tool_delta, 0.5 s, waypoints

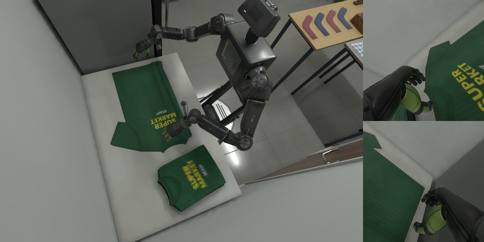R -184 1133 939, -8 100 -4, -93 -9 -36, 57, tips 15 11 124, 21 82 126, 4 83 125, -12 83 122, -28 85 110. L 30 1131 389, -8 100 -4, 93 9 36, 56, tips 15 -11 124, 21 -82 126, 4 -83 125, -12 -83 122, -28 -85 110. Base. Camera 1261, 8 92 38, 100 -8 0

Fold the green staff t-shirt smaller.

R501612574510500500499t500500500m500500500l500500500 L502384574490500500501t500500500r499501501l500500500 B500500500
